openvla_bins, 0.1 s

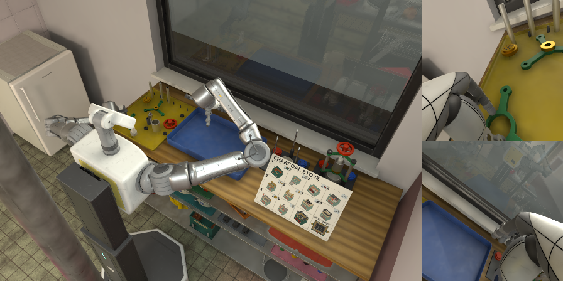R 13 -119 1669, 1 68 74, 57 -61 55, 104, tips 9 -10 133, 25 112 135, 6 113 135, -11 113 131. L -571 -143 2302, 15 66 74, 5 74 -67, 23, tips 14 -23 134, 16 -75 136, 7 -48 76, -11 -44 68. Base. Camera 2407, -1 -67 -74

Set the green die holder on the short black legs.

128 128 128 128 128 128 255 128 128 128 128 128 128 128 128 128 128 128 128 128 128 128 128 128 128 18 128 128 128 128 128 128 128 128 127 128 128 128 128 128 128
